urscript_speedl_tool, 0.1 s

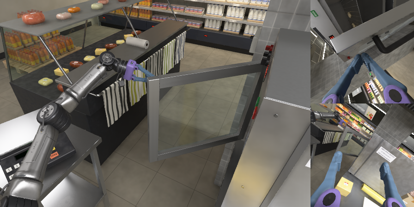R 46 371 -75, 25 7 97, 93 -30 -22, 100. L -13 476 818, 93 34 -13, -30 93 21, 0. Camera 1838, 1 60 80, 100 -1 0

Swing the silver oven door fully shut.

speedl(in_tool([0.000, 0.000, 0.000, 0.00, 0.00, 0.00]), a=5) # right
rq_move(0) # right
speedl(in_tool([0.084, -0.028, 0.040, -0.05, 0.21, -0.03]), a=5) # left
rq_move(255) # left
